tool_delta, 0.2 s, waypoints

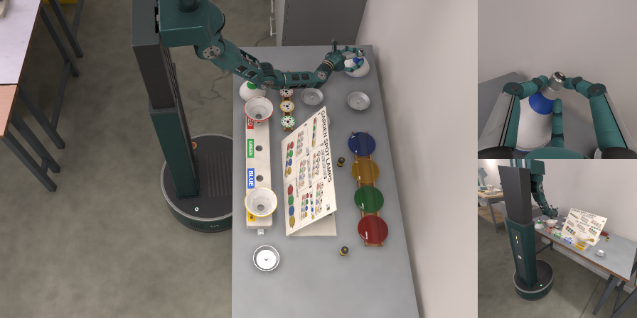R 496 1642 1392, 95 5 30, 30 0 -95, 36, tips 0 -27 155, 17 10 153, -28 16 153. Base. Camera 1741, -2 88 47, 100 3 0

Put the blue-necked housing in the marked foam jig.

R499500500500500500485t500528486i494497499m504498498 B500500500
